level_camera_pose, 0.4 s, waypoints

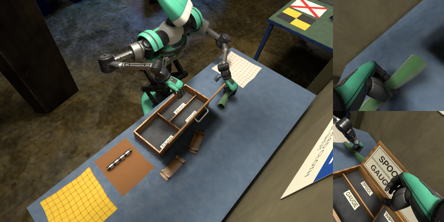R 86 984 809, 9 100 -3, 94 -10 -34, 17, tips 15 31 125, 21 63 125, 4 62 126, -13 63 121, -28 65 110. L 473 1206 983, 0 100 -1, -74 0 67, 19, tips 19 -21 126, 19 -56 127, 2 -53 127, -12 -52 121, -27 -50 109. Base. Camera 2069, 2 82 57, 100 -2 0
R521746452509600497594490466017t500500500i500500500m500500500r500500500l500500500 L618802496500600499426500567019t500500500i500500500m500500500r500500500l500500500 B500500500

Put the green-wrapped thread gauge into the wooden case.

L618799496500600499426500567004t500459486i501523491m502510495r501503499l500500501
